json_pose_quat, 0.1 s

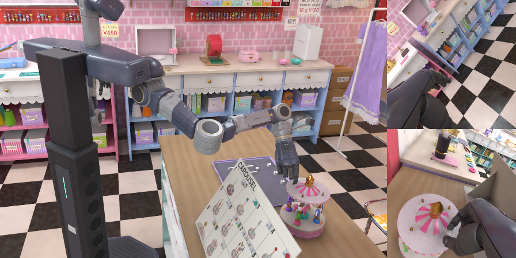R 228 -747 178, 11 -23 -97, -89 -45 0, 3, tips 15 34 125, 16 60 125, 6 44 70, -10 41 62, -21 40 56. L 410 368 218, 0 0 -100, -92 -39 1, 96, tips 15 12 123, 21 -106 124, 4 -106 125, -13 -107 122, -28 -104 102. Base. Camera -817 -964 858, 76 47 -44, 54 -84 3
{"right": {"position": [0.228, -0.747, 0.178], "rotation": [0.068, 0.844, -0.521, 0.108], "gripper": 0.003, "thumb": [0.015, 0.034, 0.125], "index": [0.016, 0.060, 0.125], "middle": [0.006, 0.044, 0.070], "ring": [-0.010, 0.041, 0.062], "little": [-0.021, 0.040, 0.056]}, "left": {"position": [0.410, 0.368, 0.218], "rotation": [0.003, 0.834, -0.551, -0.001], "gripper": 0.096, "thumb": [0.015, 0.012, 0.123], "index": [0.021, -0.106, 0.124], "middle": [0.004, -0.106, 0.125], "ring": [-0.013, -0.107, 0.122], "little": [-0.028, -0.104, 0.102]}, "base": [0.000, 0.000, 0.000]}

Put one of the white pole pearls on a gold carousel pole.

{"right": {"position": [0.229, -0.747, 0.175], "gripper": 0.000, "thumb": [0.015, 0.038, 0.124], "index": [0.016, 0.057, 0.124], "ring": [-0.010, 0.041, 0.061]}, "left": {"rotation": [0.002, 0.834, -0.551, 0.000]}}
